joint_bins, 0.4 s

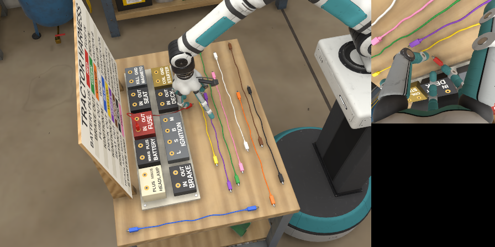R joints 8 43 92 -4 51 -13, 610 -89 52, -12 -5 -99, 98 15 -12, 40, tips 0 -28 147, 113 -37 129, 16 23 147, -17 23 146, -113 -37 129. Torso joints 745. Base. Camera 731 747 1171, -6 -55 -84, -98 18 -5

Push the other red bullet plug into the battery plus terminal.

130 132 122 134 136 131 64 128 128 128 128 128 128 128 128 128 128 128 128 128 128 128 128 128 128 128
